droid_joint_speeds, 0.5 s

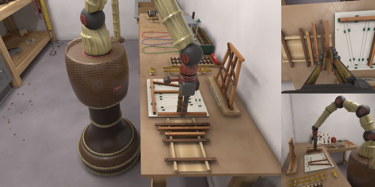R joints -3 26 31 81 1 41 -45, 655 36 78, 1 1 -100, -74 67 -1, 12. Torso joints 259. Camera 1008 -526 690, -58 52 -63, 67 74 -1

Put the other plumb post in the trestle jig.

[-0.31, -0.33, 0.17, 0.41, 0.00, -0.25, 0.33, 1.00, 0.000]
